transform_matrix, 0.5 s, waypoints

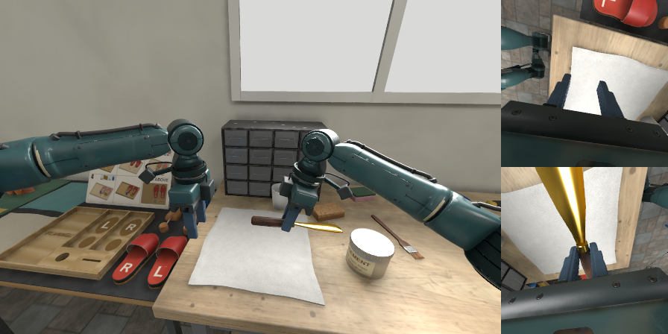R 523 -22 143, 0 26 -97, -100 -1 -1, 19. L 469 185 157, -1 -1 -100, 100 1 -1, 45. Base. Camera 120 13 466, 91 12 -40, 14 -99 0
right matrix: 0.015 -1.000 0.004 0.523 -0.966 -0.014 0.257 -0.022 -0.257 -0.008 -0.966 0.143; gripper: 0.019
left matrix: -0.014 1.000 -0.007 0.469 1.000 0.014 -0.011 0.185 -0.011 -0.007 -1.000 0.157; gripper: 0.045
base: 0.000 0.000 0.000

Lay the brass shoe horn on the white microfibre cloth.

right gripper: 0.000
base: -0.010 0.051 0.000
